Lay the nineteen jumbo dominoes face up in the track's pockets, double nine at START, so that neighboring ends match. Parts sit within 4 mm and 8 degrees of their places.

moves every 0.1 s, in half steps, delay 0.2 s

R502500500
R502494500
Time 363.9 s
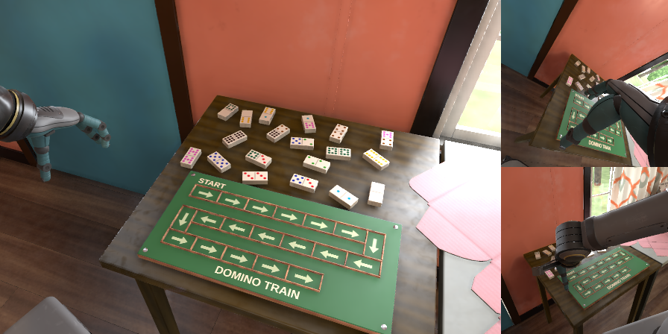C545 R433604357500600500562500579081t513490603i518589604m503590605e445530265

R502480500e500482500
R502464500e500464500
R502458500e500454502
R502468500e500464502
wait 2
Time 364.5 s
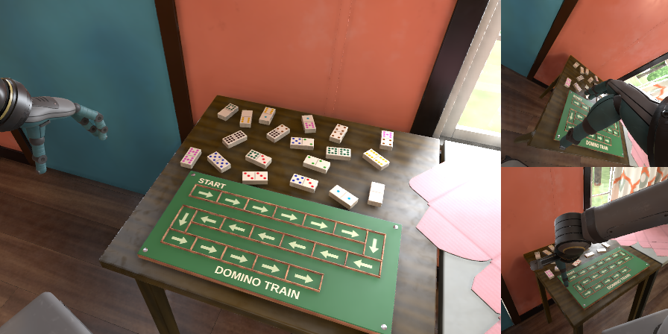C545 R433599357500600500561500579081t513490603i518589604m503590605e445525265

hold
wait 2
R508502504t500504501i500496501m500496500
R518510512t500510501i500490501m500490500
R542526530t500511501i500488501m500488500
R566542548500498500500t500513500i500488500m500488500
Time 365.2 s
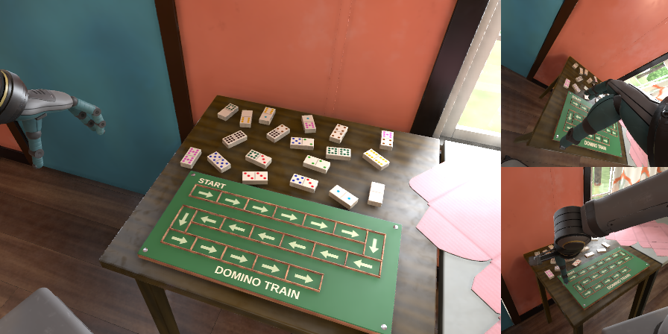C545 R433597357500600500561500579081t513490603i518588605m503589605e445523265

R590558567t500511500i500489500m500488500
R603568579500496500500t500511500i500489500m500488500
R611572583t500506500i500497500m500498500
R615574585502496500500t501518498i500489499m500494499
R615574585502496500500t500503500i500497500m500497500
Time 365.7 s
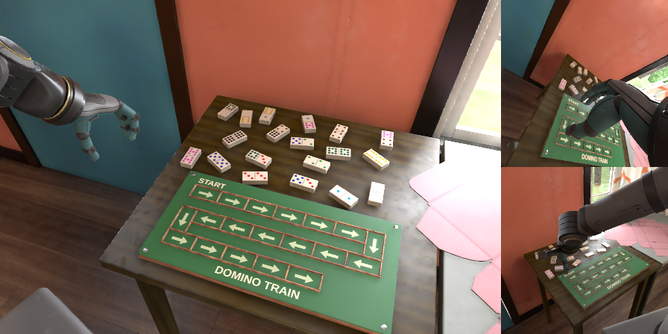C545 R447606368500600499561501580050t513507605i518570606m503571605e443524276

R615574585502496500500t500510499i500492499m500494499
R615574585502496500500t500495500i500502500m500498500
R615574585t500496500
R615574587502496500500
R613574587
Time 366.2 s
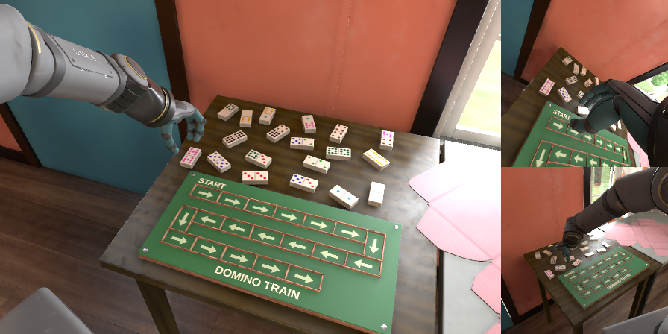C545 R472623386500600499558501581032t513518604i518562605m503565605e448532299

R613576585502496500500
R605578579
R588576563
R564568546504498500500
R538548526
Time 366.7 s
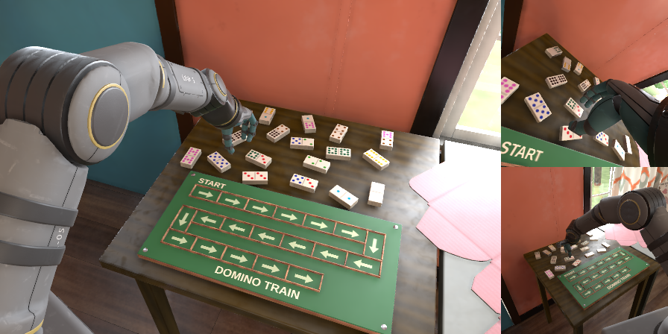C545 R496640405500600499556501583039t513513604i518565605m503565605e464553317

R516528514
R504512504
hold
hold
hold
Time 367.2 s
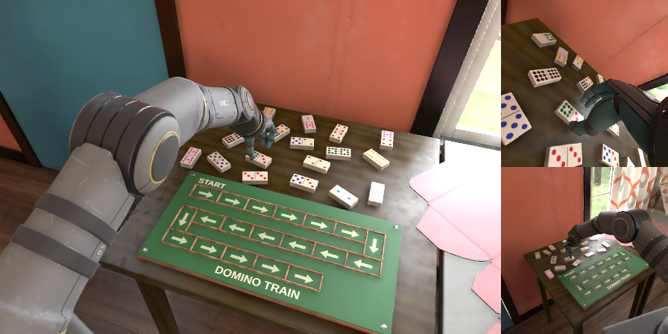C545 R505650411500600500555500583039t513513604i518565605m503565605e471566322

hold
hold
R502498500
R502496498
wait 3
R500516500
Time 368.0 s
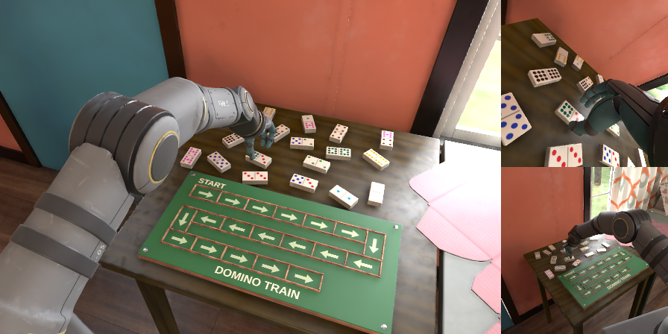C545 R505650411500600500555500583039t513513604i518565605m503565605e470566322

R500530502t500503500i500498500m500498500
R500536502t500505500i500495500m500496500
R500526502
R500514500t500504500i500495500m500496500
Rt500504500i500495500m500496500
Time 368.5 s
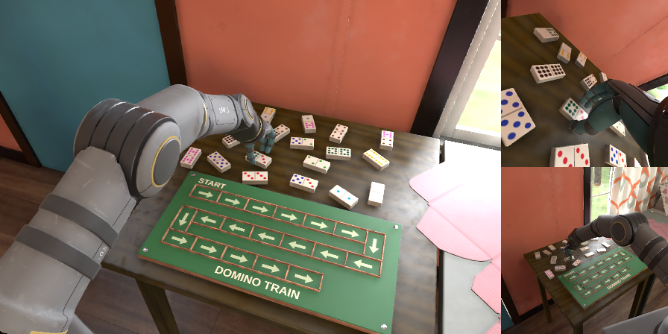C545 R505655411500600500555500583034t513516604i518562605m504563605e470569323

Rm500496500
Rt500503500i500495500m500496500
Rt500499500i500501500m500496500
R502496498t500501500i500499500m500501500
R502488498t500507499i500496499m500500499
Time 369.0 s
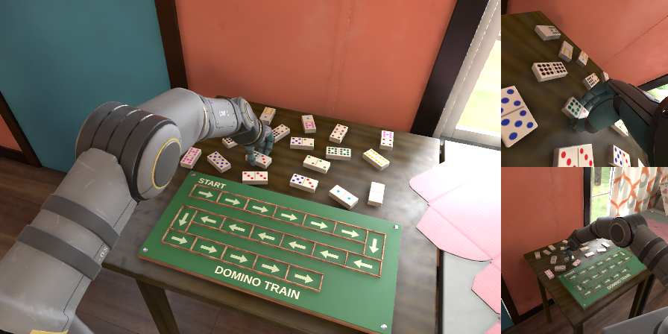C545 R505656412500600500555500583026t513519604i518557606m504558605e470570324

R502476498t501513497i500492498m500498499
R498458498t501514497i500491498m500496499
R494444492500506500500
R478444476500520500500t501513497i499490498m500495499
R462458454498538500500i499490497
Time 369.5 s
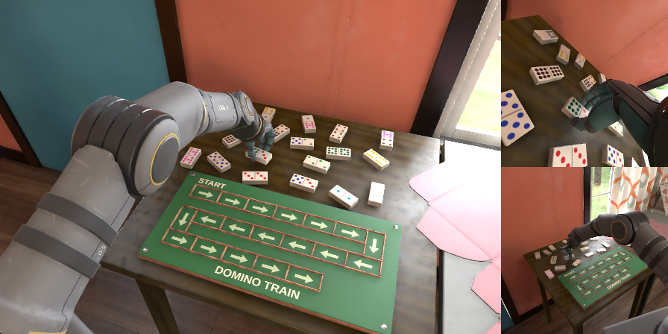C545 R505652411500600500556500583024t513521604i518557605m503558605e470568323

R441476430498558502500
R429488411500574500500e378442491
R421494401500584500500e376454487
R419496397500588498500e388466481
R417498395498588500500
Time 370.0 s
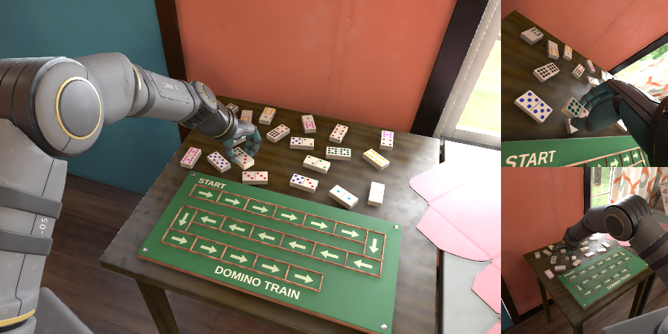C545 R494645399499600500582500557023t513521604i518556605m503557605e454554321

R417500395498588500500
R419502397498586500500
R423506403498582500500
R435512422498566500500
R452516442498550500500
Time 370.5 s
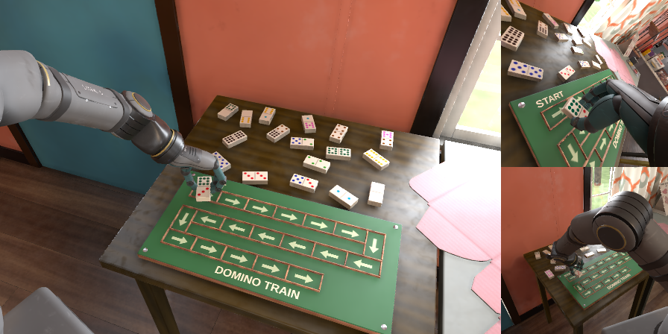C545 R475645376500600501600501495023t513521604i518556605m503557605e434548316

R472516466498528500500
R488512484498514500500
hold
hold
hold
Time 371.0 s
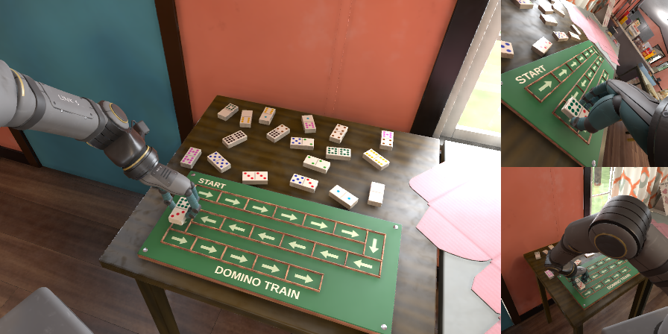C545 R467648366500600500594500467023t513521604i518556605m503557605e428548315

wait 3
R502500498
hold
hold
R504510500500502500500
R504518502
R504522502
R502516500500502500500
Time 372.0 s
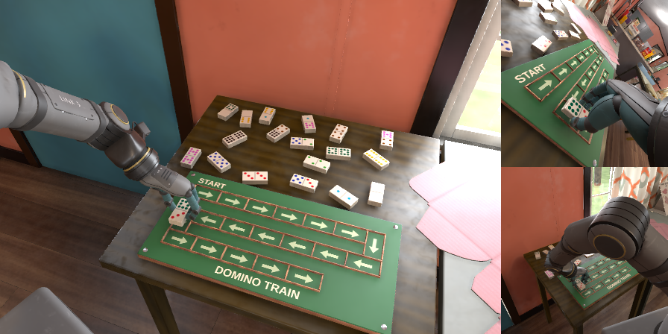C545 R467649366500600500594500466023t513521604i518556605m503557605e428549316

R502512498
hold
R502504500
hold
hold
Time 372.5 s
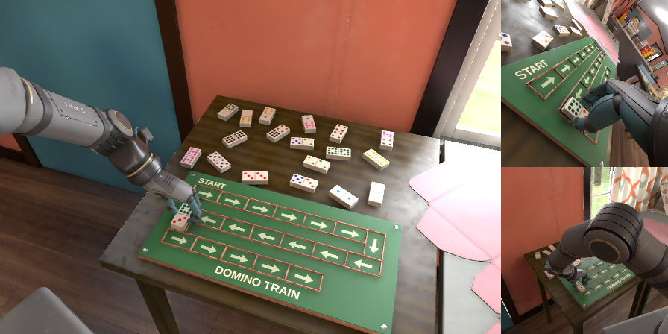C545 R467652366500600500594500465023t513521604i518556605m503557605e428552318

hold
Rt501510498i500494499m500497499
R500500500t500503500i500498500m500499500
Rt500499500i500501500m500501500
Rt500499500i500501500m500501500
R502492498t500498500i500502500m500502500
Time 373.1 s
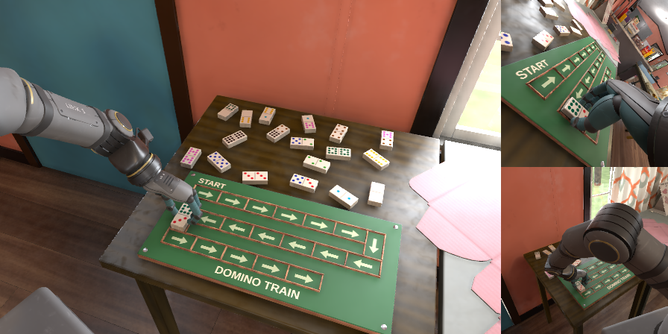C545 R467652367500600500594500465025t513520605i518557606m503557605e428552318

R502484498t500498500i500502500m500503500
R502468498t500495500i500506500m500506500
R502458500i500507500m500506500
R502458500
R502466500
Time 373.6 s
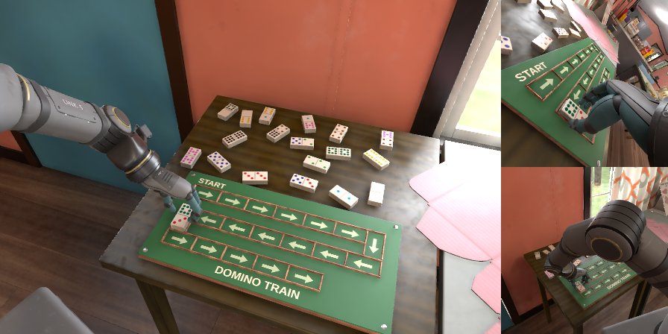C545 R467649367500600500594500465033t513516605i518561606m503562605e428550317

R502480498
R502488498
hold
R502498500
hold
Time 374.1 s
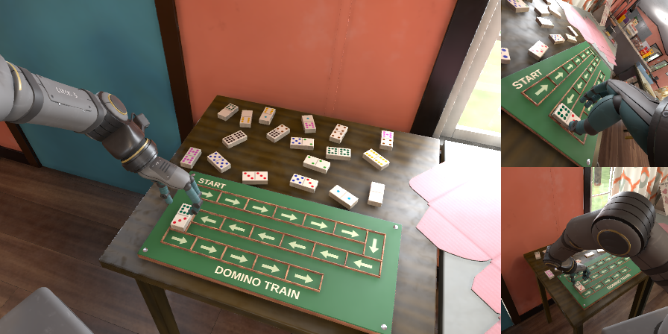C545 R467643366500600500594500465039t513514605i518565606m503565605e429547314

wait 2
B500502498
B498509491
B497519481
B495529470
B494539460
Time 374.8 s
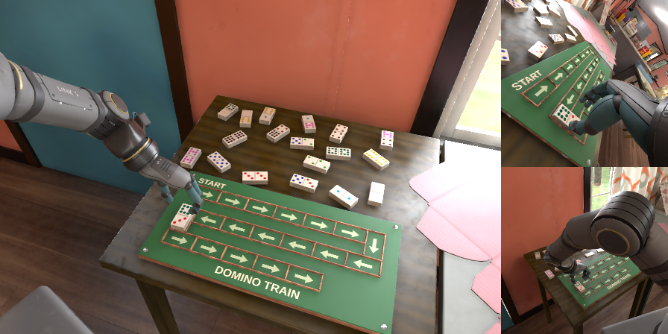C545 R468643367500600500593500463039t513514605i518565606m503565605e428547315

B493547451
B492555444
B492561437
B492567432
B492570428
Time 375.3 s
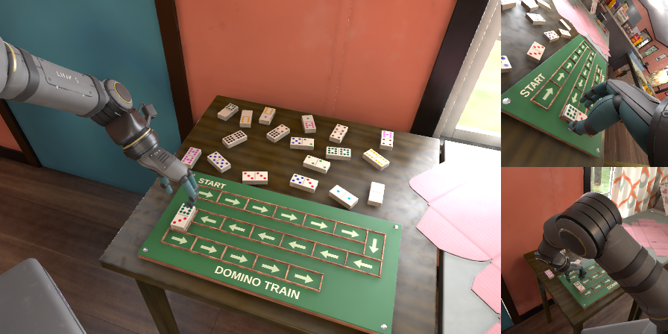C545 R466643372500600500586500449039t513514605i518565606m503565605e420547326

B491572426
B491572425
B491572426
B491569429
B492565433
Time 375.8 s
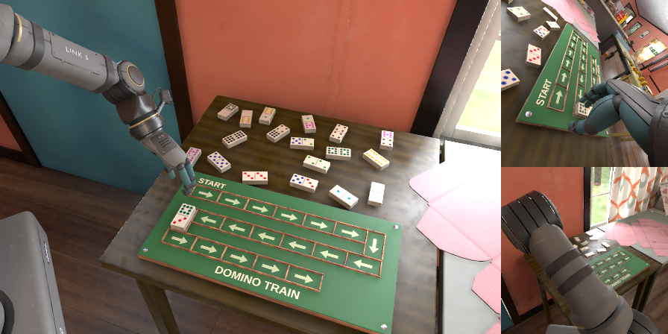C545 R465643381500600500570500429039t513514605i518565606m503565605e409547348

B492559439
B493552446
B494544454
B495536463
B496526473
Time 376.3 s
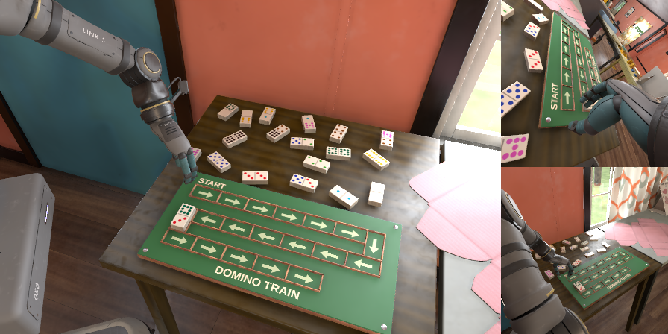C545 R466643389500600500553500415039t513514605i518565606m503565605e404547369

B497516484
hold
hold
hold
hold
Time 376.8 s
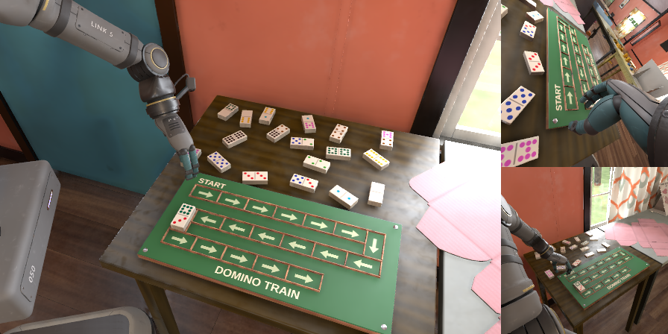C545 R467643391500600500547500412039t513514605i518565606m503565605e404547378

hold
hold
hold
B500501498
B501508489
B501518473
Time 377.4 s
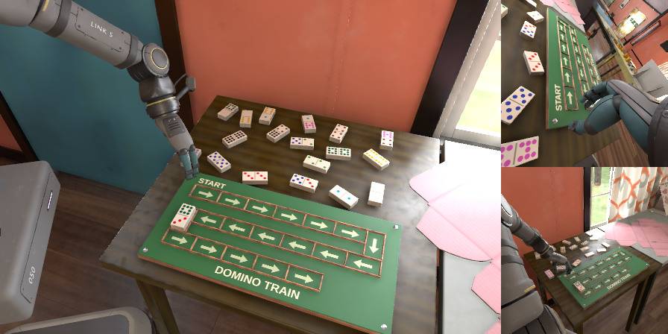C545 R467643391500600500547500412039t513514605i518565606m503565605e404547377

B503530456
B504539442
B505546433
B506549428
B506548429
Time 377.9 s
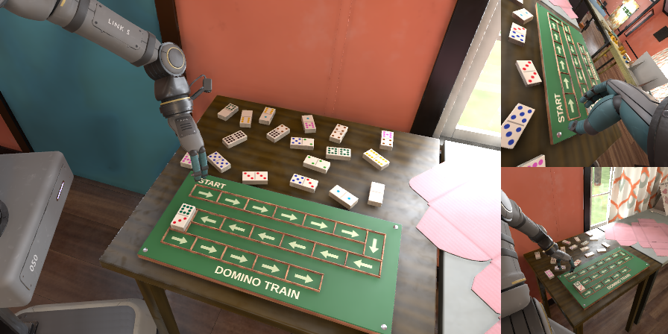C545 R474643390500600500534500406039t513514605i518565606m503565605e408547384

B505543435
B504536446
B503527460
B501515477
hold
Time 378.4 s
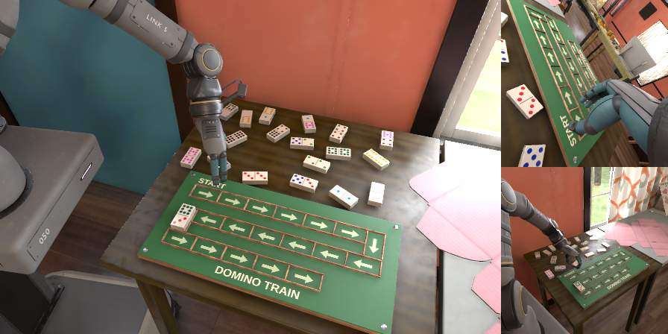C545 R485643388500600500513500401039t513514605i518565606m503565605e420547396

hold
hold
hold
hold
hold
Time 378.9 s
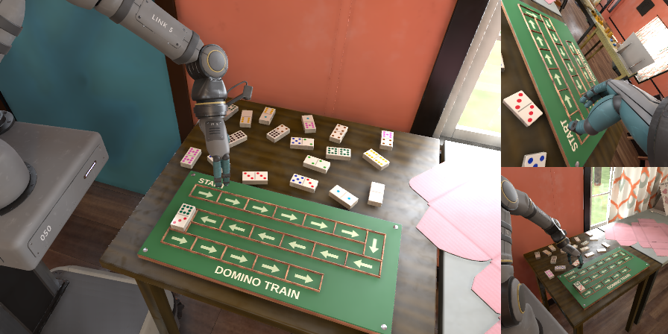C545 R486643387500600500510500401039t513514605i518565606m503565605e422547398

hold
R500500506500498500500
R502500518500492500500
R506500548500482500500
R509502580500472500500
R511502612500460500500
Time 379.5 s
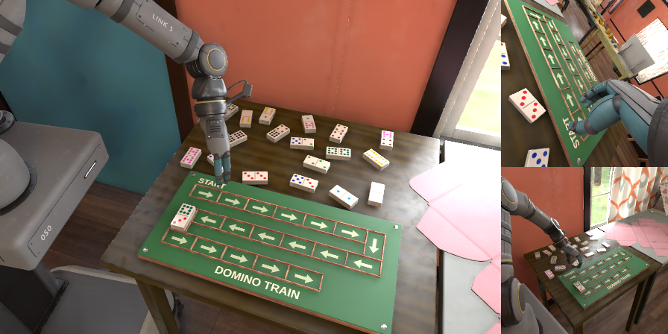C545 R486644389500600499513500401039t513514605i518565606m503565605e422547398

R511504630502454500500
R513508636502450500500
R513514632502452500500
R511522608502462498500
R507528580502472498500
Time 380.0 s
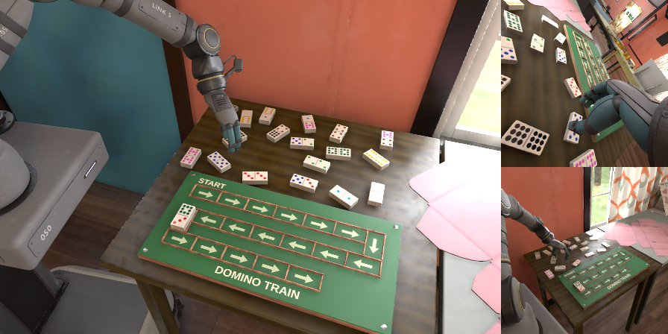C545 R489645415500600500543500410039t513514605i518565606m503565605e420551405

R504526544502484498500
R502520520500492500500
hold
hold
hold
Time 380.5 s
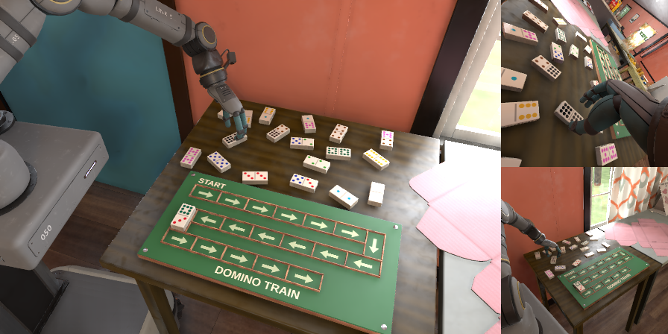C545 R490650429500600500558500418039t513514605i518565606m503565605e420559410

R500516496
R502530498t500505500i500496500m500497500
R502534498t500507500i500494500m500495500
R502526498m500495500
R500514498t500505500i500493500m500495500
R500506498502498500500t500505500i500493500m500495500
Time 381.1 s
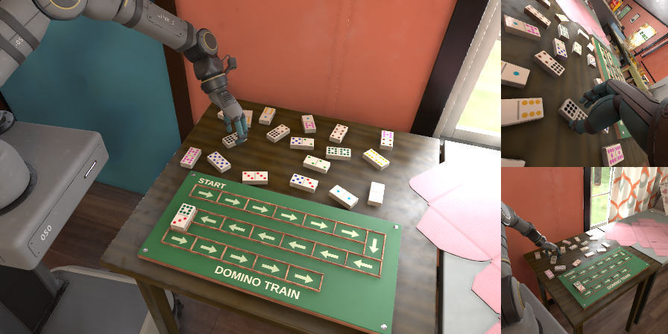C545 R490654429500600500558500418033t513517605i518563606m503563605e421562411

Rt500505500i500493500m500495500
Rt500501499i500497499m500499499
R500500498500500500500t501507498i500495498m500499499
R500498498t501513497i499492498m500498499
R500490498t501516496i499490497m500496499
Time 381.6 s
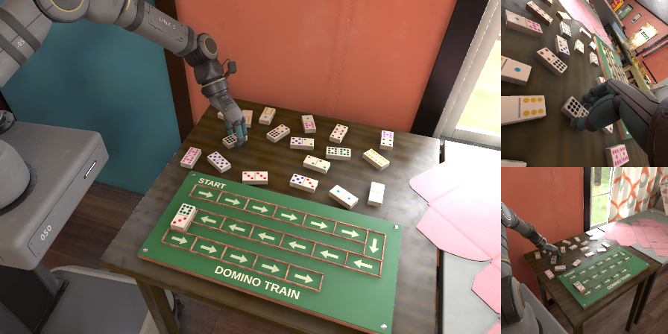C545 R490656429500600500558500419025t513520605i518557606m503558606e421563411

R500478498
R500456496500502500500i500489497m500495499
R498442490500506500500
R490444468500520500500
R482458440500534500500
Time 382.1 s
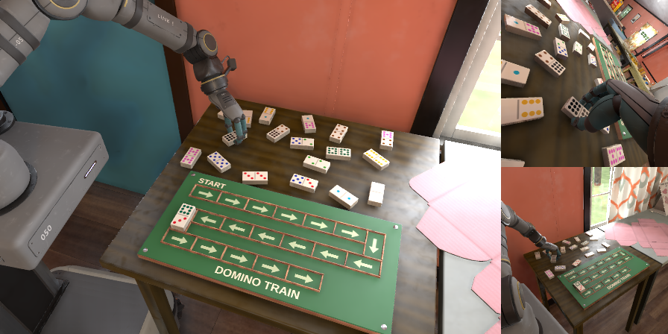C545 R490653428500600500558500418023t512521604i518557606m503558605e421561411

R473478410500552500500
R467490388500566500500
R463496374500576502500
R461498370500578502500
R461502372500576502500
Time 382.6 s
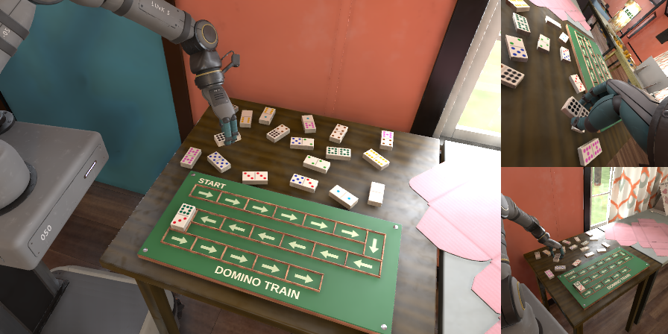C545 R486645415501600500533500405023t512521604i518556606m503558605e419553406

R463506380498572500500
R471512402498560500500
R479516426500544502500
R486516456500524502500
R494510478
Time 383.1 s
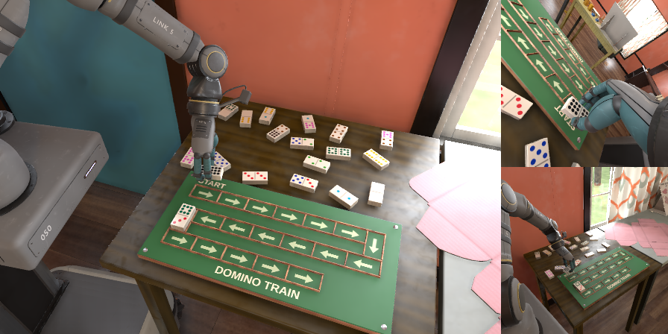C545 R478646388501600500477500403023t512521604i518556606m503558605e422549399

hold
R500502498500502500500
hold
hold
Rt503514496
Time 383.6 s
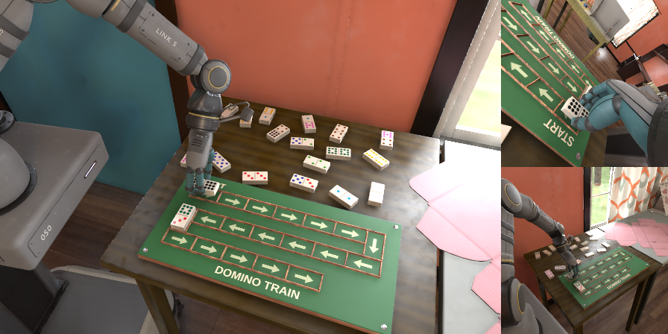C545 R476648383500600500467500406023t512521604i518556606m503558605e424549398

hold
R502506500500502500500
R502514500500504500500
R502518500500506500500
R500516498
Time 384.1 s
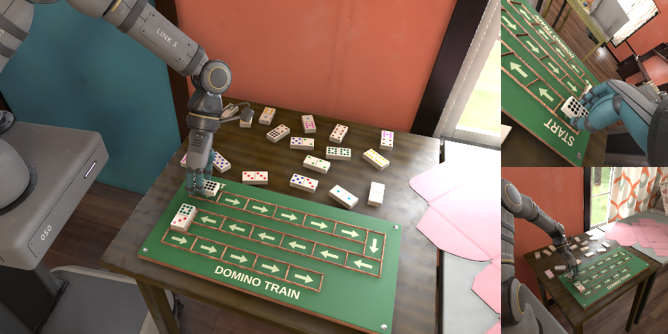C545 R476648383500600500466500406023t513521604i518556606m503557605e425550398

R500512498
R500508498
hold
hold
Rt500515496
